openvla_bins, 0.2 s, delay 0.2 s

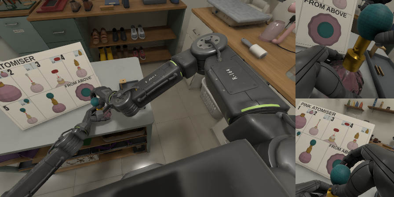R -223 12 510, -58 44 69, -48 -86 14, 38, tips 13 13 104, 20 64 106, 5 63 106, -9 36 47, -18 35 43. L -222 70 600, 71 -17 69, 60 65 -46, 71, tips 14 4 104, 18 -77 106, 3 -82 106, -10 -81 102, -24 -77 91. Base. Camera 567, 0 -57 -82

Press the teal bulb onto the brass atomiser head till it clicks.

138 120 116 128 128 128 213 128 121 128 128 136 128 128 136 127 128 126 130 129 127 130 115 131 116 128 128 128 255 128 128 128 128 125 127 128 128 128 128 127 128 128 126 127 128 128 128
